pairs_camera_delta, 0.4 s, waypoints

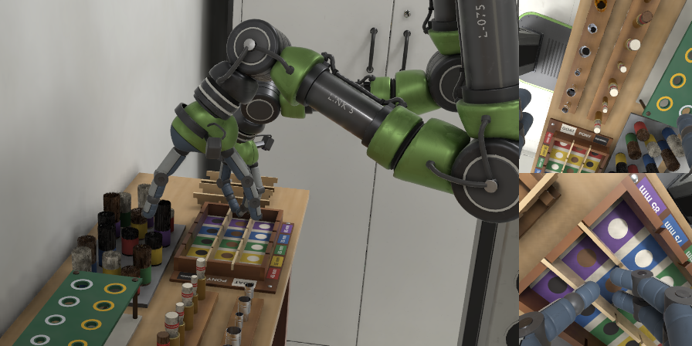R -39 64 1571, 3 96 28, 70 18 -69, 10, tips 0 -14 145, 12 13 146, -12 13 146. L -79 48 1135, -5 93 36, -99 0 -14, 126, tips 0 75 145, 12 -74 147, -12 -74 147. Base. Camera 675, 5 -93 -36

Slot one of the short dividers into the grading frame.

R: position x=-10 y=-26 z=+52 rotation rx=-0.5 ry=+27.9 rz=+10.9 thumb thumb_x=+0 thumb_y=+0 thumb_z=+0 index index_x=+0 index_y=+0 index_z=+0 middle middle_x=+0 middle_y=+0 middle_z=+0 | L: position x=+0 y=+0 z=+0
